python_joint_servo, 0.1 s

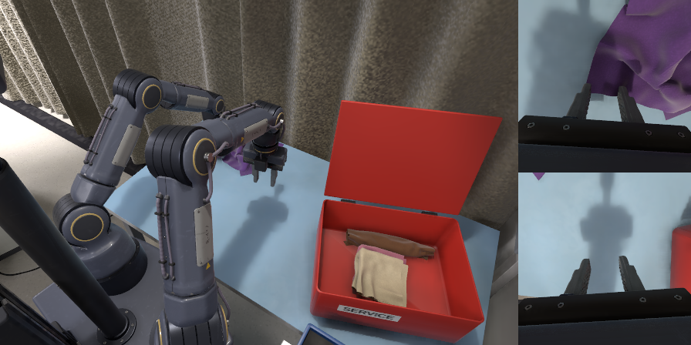R joints -57 47 -48 83 15 69 -10, 483 -27 168, 0 0 -100, 37 -93 0, 41. L joints -7 51 -25 74 0 55 11, 576 281 27, 0 -1 -100, 34 -94 1, 38. Torso joints 514. Base. Camera -22 -437 868, 53 45 -72, 65 -76 0
right.servo_j([-0.995, 0.822, -0.843, 1.442, 0.263, 1.210, -0.178])
right.gripper.move(0.041)
left.servo_j([-0.129, 0.883, -0.442, 1.286, -0.004, 0.965, 0.199])
left.gripper.move(0.038)
torso.move(0.514)
base.move(0.000, 0.000, 0.000)

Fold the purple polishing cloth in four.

right.servo_j([-1.002, 0.882, -0.834, 1.401, 0.301, 1.209, -0.077])
left.servo_j([-0.125, 0.891, -0.440, 1.288, -0.003, 0.954, 0.198])
